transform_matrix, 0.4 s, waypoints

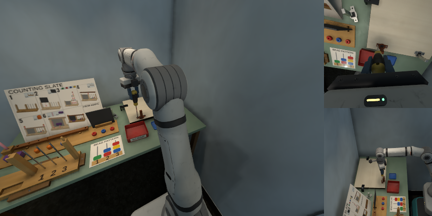R 590 24 196, -2 0 -100, 29 -96 0, 31. Base. Camera 3 113 515, 74 -34 -58, -42 -91 0
matrix: 0.956 0.291 -0.022 0.590 0.291 -0.957 -0.003 0.024 -0.022 -0.003 -1.000 0.196; gripper: 0.031
base: 0.000 0.000 0.000

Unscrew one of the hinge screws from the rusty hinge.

matrix: 0.346 0.938 -0.011 0.591 0.938 -0.346 -0.009 0.023 -0.012 -0.007 -1.000 0.192; gripper: 0.001
